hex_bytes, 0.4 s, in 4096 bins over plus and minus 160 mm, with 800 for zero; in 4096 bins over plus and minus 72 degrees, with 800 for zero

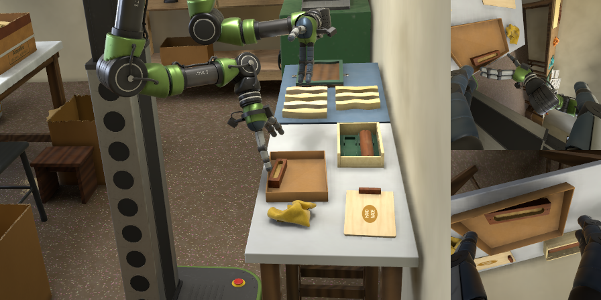R 77 739 1591, 37 93 7, 22 -16 96, 126, tips 0 -85 140, 12 84 141, -12 84 141. L 162 526 1705, -31 50 -81, -24 -87 -44, 126, tips 0 85 139, 12 -84 141, -12 -84 140. Base. Camera 826, -3 42 91, 100 7 0

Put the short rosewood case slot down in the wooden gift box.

8167CD8CA8618DC80300080080080080080080080080080080080A80D800800800000800800800800800800800800800800800800
